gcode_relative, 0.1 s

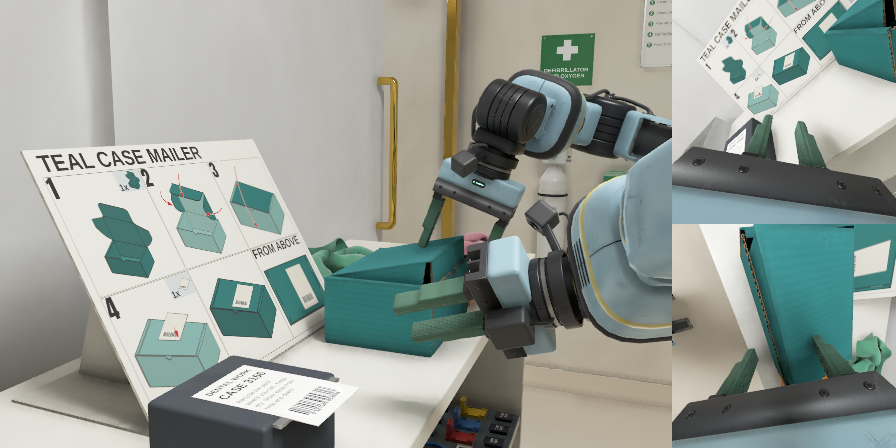R 556 -119 112, 35 -3 -94, 94 -4 35, 76. L 539 180 103, 95 -9 -30, -30 -53 -79, 32. Base. Camera 399 792 295, 34 -93 -16, -94 -34 0

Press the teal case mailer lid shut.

T1 G91 G1 X-0.6 Y-0.4 Z-6.7 A0.0 B0.0 C0.0 S76.0
T2 G91 G1 X-1.1 Y19.9 Z-2.3 A4.0 B0.0 C-1.4 S32.2
